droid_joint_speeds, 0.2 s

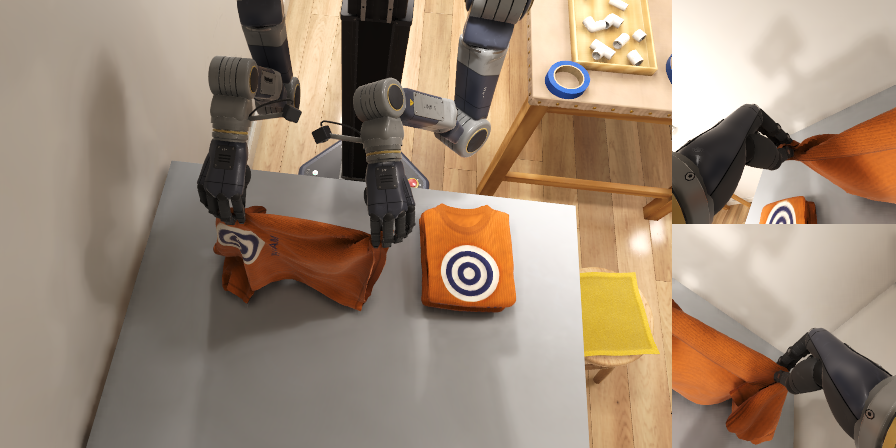R joints -11 13 12 131 -1 -87 -3, 466 -197 1077, 34 0 -94, 94 0 34, 0, tips 15 37 125, 21 51 126, 6 52 126, -12 47 122, -27 49 109. L joints -7 21 -40 117 -41 -93 44, 480 58 1074, 46 11 -88, -86 -18 -47, 0, tips 14 -38 124, 21 -50 126, 5 -48 125, -13 -47 121, -28 -49 109. Torso joints 655. Base. Camera 797 34 1890, -38 -6 -92, -13 99 -1

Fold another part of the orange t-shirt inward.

[0.01, -0.03, 0.01, 0.01, 0.02, 0.01, -0.01, 1.00, 0.000, 0.000, 0.000, 0.000, 0.000, 0.000, 0.000, 0.000, 0.000, 0.000, 0.000, 0.000, 0.000, 0.000, 0.000, 0.00, -0.03, -0.01, 0.01, -0.02, 0.01, 0.00, 1.00, 0.000, 0.000, 0.000, 0.000, 0.000, 0.000, 0.000, 0.000, 0.000, 0.000, 0.000, 0.000, 0.000, 0.000, 0.000, 0.000, 0.000, 0.000, 0.00]
